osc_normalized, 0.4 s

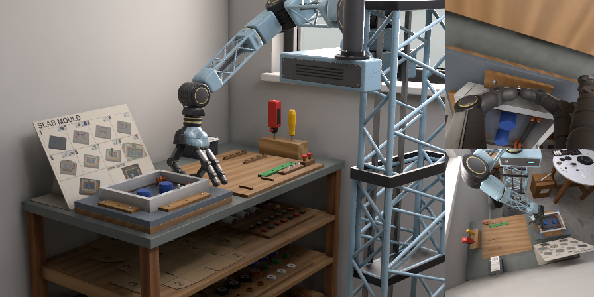R 564 259 920, -5 14 -99, -91 -41 -2, 3, tips 0 -16 158, 30 116 164, 0 10 160, -30 115 164. Base. Camera -1216 1608 1543, 75 -63 -23, -64 -76 -1

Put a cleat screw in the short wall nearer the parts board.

[0.000, 0.000, 0.000, 0.000, 0.000, 0.000, 0.93, 0.000, -0.018, 0.001, 0.000, 0.000, 0.000, 0.000, 0.022, 0.006, 0.000, 0.000, 0.000, 0.000, 0.000, 0.000]
